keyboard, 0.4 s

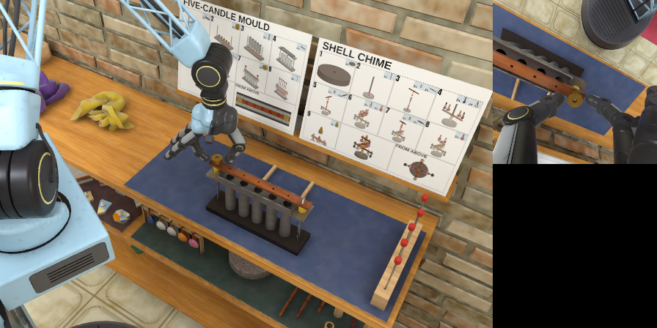R -66 871 925, 1 100 0, -99 1 14, 38, tips 0 -32 175, 30 123 158, 0 30 178, -30 122 160. Camera 1078, 1 70 72, 100 -1 0

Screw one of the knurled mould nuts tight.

> d1 q40
